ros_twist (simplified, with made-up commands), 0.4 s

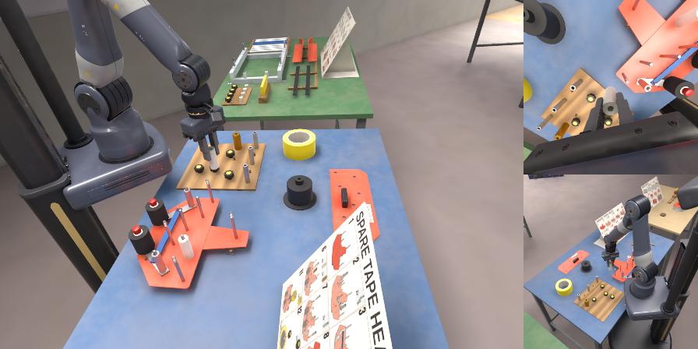R 246 -222 168, 1 0 -100, -94 -35 -1, 22. Base. Camera 22 -921 625, 37 70 -61, 84 -53 -9

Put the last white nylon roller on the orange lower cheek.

twist: {linear: {x: -0.170, y: -0.114, z: -0.004}, angular: {x: 0.00, y: 0.00, z: 0.00}}
gripper: {position: 0.000}
cmd_vel: {linear: {x: 0.000, y: 0.000}, angular: {z: 0.000}}
